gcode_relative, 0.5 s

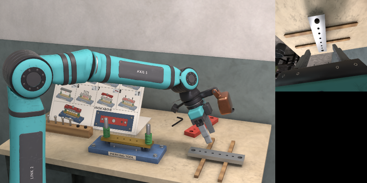R 538 -448 100, 6 -45 -89, 99 14 0, 74. Camera -814 -769 776, 86 38 -35, 40 -92 -1

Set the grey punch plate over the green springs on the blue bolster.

G91 G1 X0.6 Y-10.7 Z-25.1 A0.3 B-0.2 C-1.8 S74.3
